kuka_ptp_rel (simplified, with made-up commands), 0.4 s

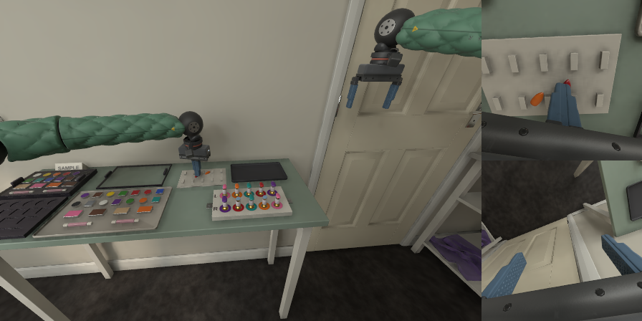R joints 129 50 -113 88 -66 99 -145, 801 -383 297, 0 0 -100, 0 100 0, 110. L joints 102 49 -101 107 -84 85 -129, 761 225 21, 0 0 -100, 10 100 0, 0. Torso joints 448. Camera 152 5 433, 87 6 -49, 7 -100 0

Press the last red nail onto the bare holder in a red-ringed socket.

L: PTP_REL {A1 0.20, A2 0.47, A3 0.22, A4 0.97, A5 0.11, A6 0.29, A7 0.52}
